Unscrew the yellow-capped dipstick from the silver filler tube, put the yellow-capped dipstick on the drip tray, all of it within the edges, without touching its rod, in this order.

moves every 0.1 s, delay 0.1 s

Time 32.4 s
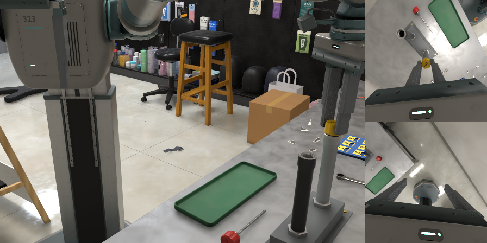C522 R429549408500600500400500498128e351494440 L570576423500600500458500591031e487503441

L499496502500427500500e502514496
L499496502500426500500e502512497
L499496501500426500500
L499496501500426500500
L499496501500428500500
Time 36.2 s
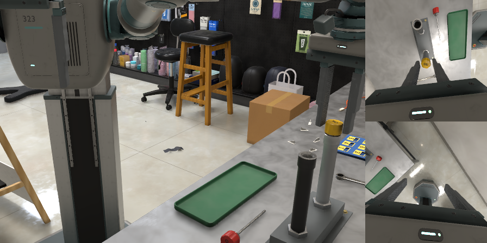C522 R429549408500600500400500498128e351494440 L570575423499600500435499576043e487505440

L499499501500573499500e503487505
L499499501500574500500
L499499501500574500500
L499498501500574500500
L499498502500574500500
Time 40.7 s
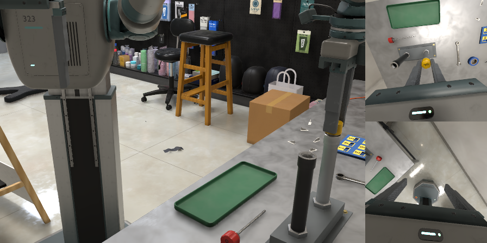C522 R429549408500600500400500498128e351494440 L570575423500600500555500584031e488497443

L499497501500426500500
L499497501500426500500
L499497501500426500500
L499497501500426500500
L499497501500427500500
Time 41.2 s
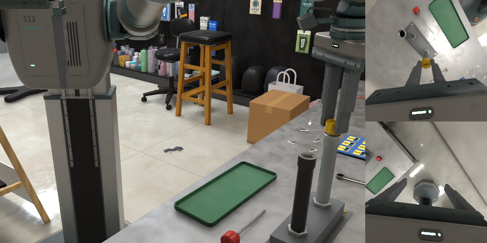C522 R429549408500600500400500498128e351494440 L570575423500600500458500591031e487504441

L499496502500427500500
L499496502500426500500
L499496502500426500500
L499496502500426500500e502510498
L499496502500428500500
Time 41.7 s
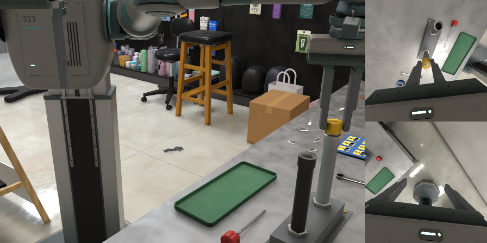C522 R429549408500600500400500498128e351494440 L570575423500600500401500512031e486510439

L499496501499435500500
L498496501499446500500
L498496501500464500500
hold
hold
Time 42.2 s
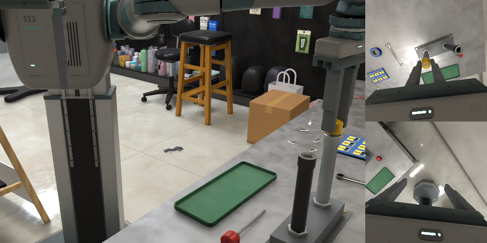C522 R429549408500600500400500498128e351494440 L570575423500600500425500434031e486513438

hold
hold
hold
L498498501
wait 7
L498498501500500500512
hold
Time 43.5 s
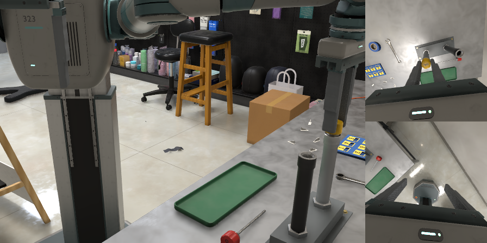C522 R429549408500600500400500498128e351494440 L570575423500600500429500430031e486513438

hold
L499499502
L500499502500503500500
L500498502499515500500
L499497502499530500500
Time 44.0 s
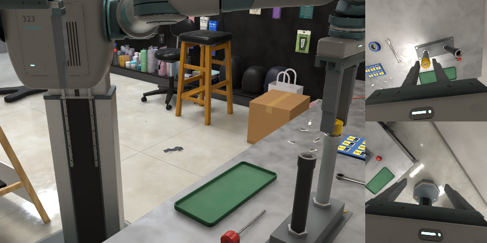C522 R429549408500600500400500498128e351494440 L570575423500600500428500430043e486513438

L499497502499548500500
L498497501500561500500
L499498501500569500500
L499499501500572500500
L499499501500573500500e502488504
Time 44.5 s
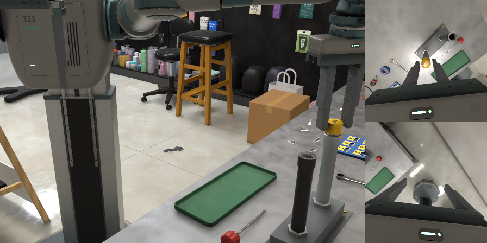C522 R429549408500600500400500498128e351494440 L570574423500600500401500485043e487510439

L499499501500573499500
L498498501500573499500
L498498501500574499500
L499498502500574500500
L499499501500574500500
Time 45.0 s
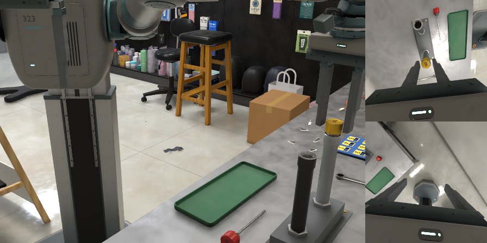C522 R429549408500600500400500498128e351494440 L570575423500600500434500575043e487505440

L500499502500574500500
L499499501500574500500e503484507
L499498501499574500500
L498498501500573500500
L498498501500573500500
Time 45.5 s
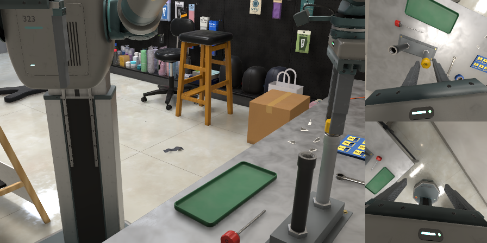C522 R429549408500600500400500498128e351494440 L570575423500600501530500595043e488499443

L499499501500573499500
L499499501499574500500
L499499502499574500500
L499498502500574500500
L499498502500574500500
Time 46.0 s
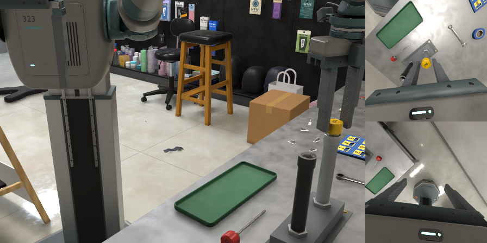C522 R429549408500600500400500498128e351494440 L570575423500600500597500525043e489491446

L499498501500573500500
L499498501500573500500
L499499501500573500500e514481516
L498499501500572500500
L499498501500564500500
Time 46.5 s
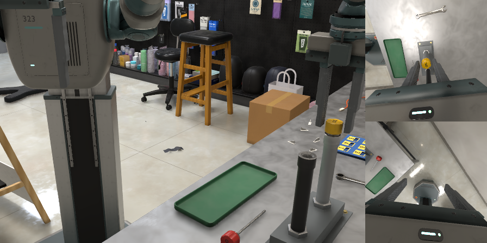C522 R429549408500600500400500498128e351494440 L570575423500600500573500431043e493483452

L499498501499552500500
L499498501500534500500
hold
hold
L499499501500501500460
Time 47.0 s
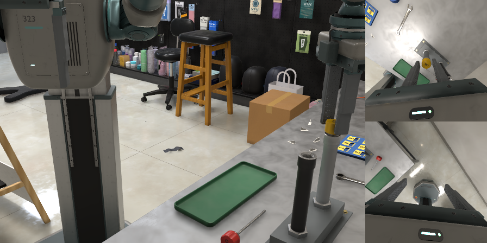C522 R429549409500600500400500498128e351494440 L570575423500600500515500401043e497478457

L499499501499500500460
L499499501499500500468
hold
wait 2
L499499501500486500500
L499498501500471500500
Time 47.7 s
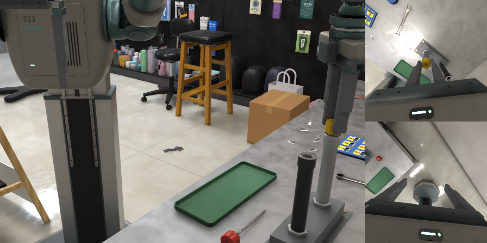C522 R429549408500600500400500498128e351494440 L570575423500600500514500401031e497478457

L499498501500453500500
L499498501500440500500
L499498501500432499500
L499498502500428499500
L499498502500427499500
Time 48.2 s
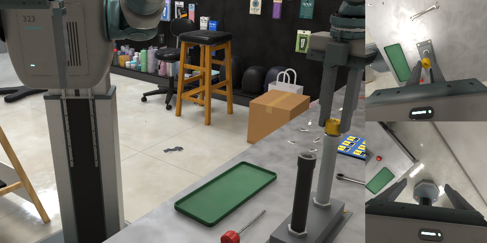C522 R429549408500600500400500498128e351494440 L570575423500600500574500433031e494482452

L499498502500426499500
L499498502500426500500
L499498502500426500500
L499498502500427500500
L499497501500427500500
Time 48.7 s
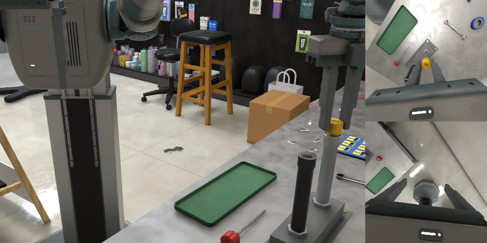C522 R429549408500600500400500498128e351494440 L570575423500600500596500528031e490491446

L499497501501426500500
L499497501501426500500
L499497501500426500500e499519492
L499497501500427500500
L499497502500427500500
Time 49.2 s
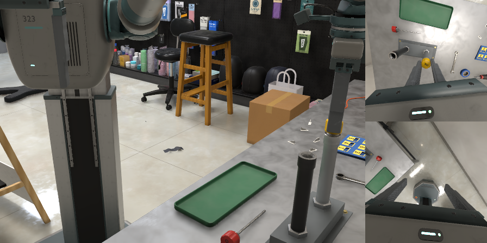C522 R429549408500600500400500498128e351494440 L570575423500600500527500596031e488499442

L499497502500426500500
L499497502500426500500
L499497501500426500500
L498497501500426500500
L498497501500426500500
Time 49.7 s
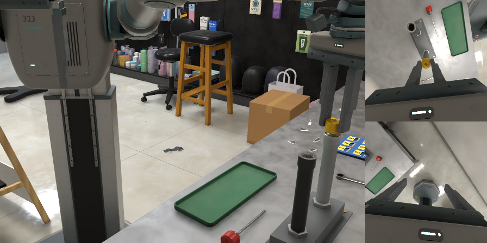C522 R429549408500600500400500498128e351494440 L570575423500600500433500574031e486505440

L499497501500426500500
L499496501500427501500e504512498
L499496501500427500500e503510498
L499496502500428500500
L499496501500435500500
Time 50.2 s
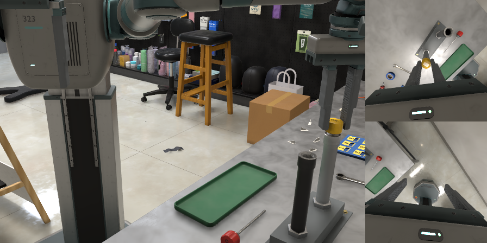C522 R429549408500600500400500498128e351494440 L570575423500600500402500482031e486511438

L499496501500446500500
L499496501500464500500
hold
hold
hold
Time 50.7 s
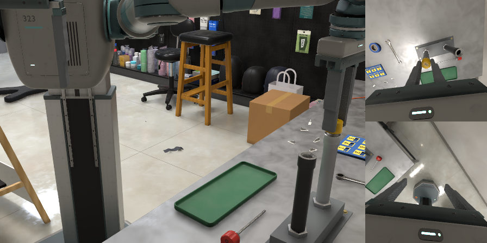C522 R429549408500600500400500498128e351494440 L570575423500600500428500430031e486513438

hold
hold
L499498501
hold
hold
hold
L499499501500500500500
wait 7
L499499501500500500512
hold
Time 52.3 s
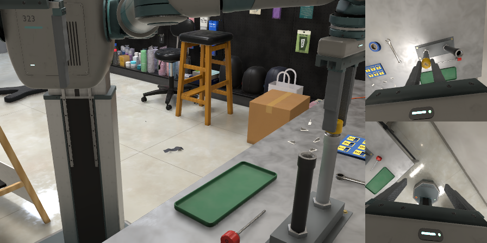C522 R429549408500600500400500498128e351494440 L570575423500600500429500430031e486514438

hold
hold
L498498502500502500500
L498497502499512500500
L498496501499526500500
L499496501499545500500
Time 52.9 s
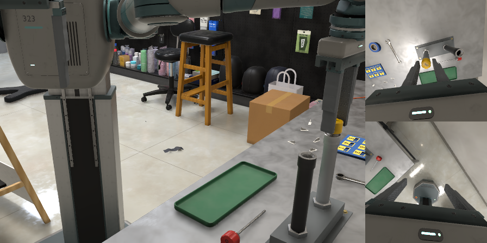C522 R429549408500600500400500498128e351494440 L570575423500600500427500432043e486513438

L499497501500559500500
L499498502500568500500
L499498501500572500500
L499498501500573499500
L499499501500573499500e501489503
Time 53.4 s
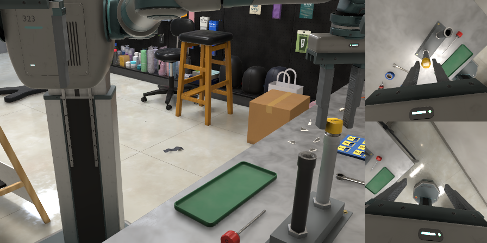C522 R429549408500600500400500498128e351494440 L570574423499600500400499501043e487510439

L498499501500573499500
L498499502500574500500
L499498502500574500500
L499499502500574500500
L499498501500574500500
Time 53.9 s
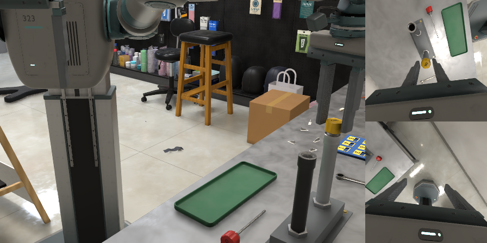C522 R429549408500600500400500498128e351494440 L570574423499600500448500585043e487505440

L499499501500574499500e503486505
L499498501500574500500
L499498501499573500500
L499499501500573500500
L499499501499573500500
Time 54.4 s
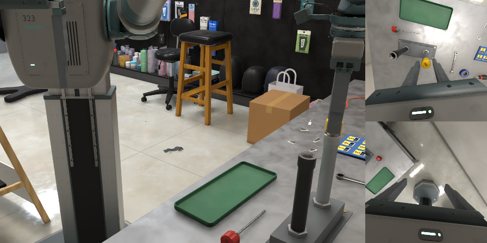C522 R429549408500600500400500498128e351494440 L570574423500600501545500589043e488499442

L499499501500574500500
L498498501500574500500
L499498501500574500500e507482511
L499498501499574500500
L499499502499574500500
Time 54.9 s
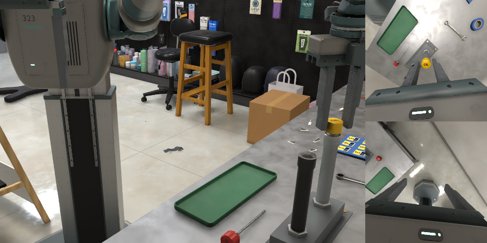C522 R429549408500600500400500498128e351494440 L570575423500600501600500509043e489492446

L499499501499574500500
L499498501500573499500
L499498501500572499500
L498498501500565500500
L498498501500555500500
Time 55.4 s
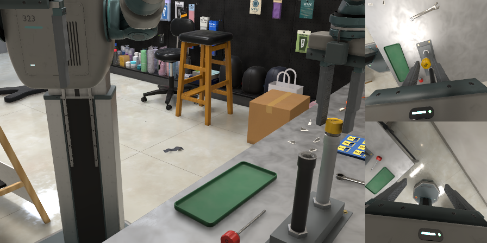C522 R429549408500600500400500498128e351494440 L570575423500600500561500420043e493483452

L499498501500537500500
L499499502500521500500
L499499501
L499499501500502500460
L499498501500500500460
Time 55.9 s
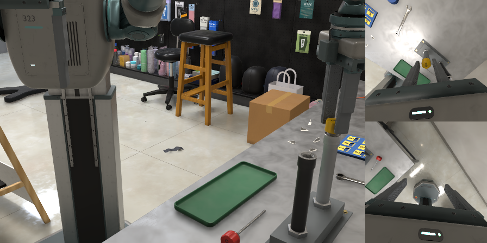C522 R429549408500600500400500498128e351494440 L570575423500600500513500401043e496479455

L499498501500500500460
L499498501500500500490
L499498501500500500490
L499498501500500500490
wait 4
L499498501500486500500
L499498502500471500500
L499498502500451500500
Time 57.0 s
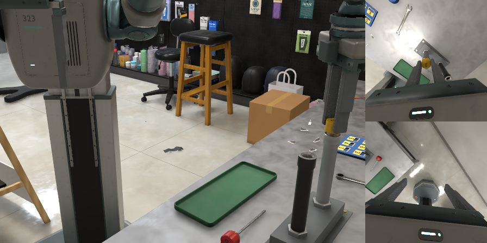C522 R429549408500600500400500498128e351494440 L570575423500600500519500402031e496479455

L499498502500438500500
L499498501500430500500
L499498501500427500500
L499498501500426500500
L499498501500425500500
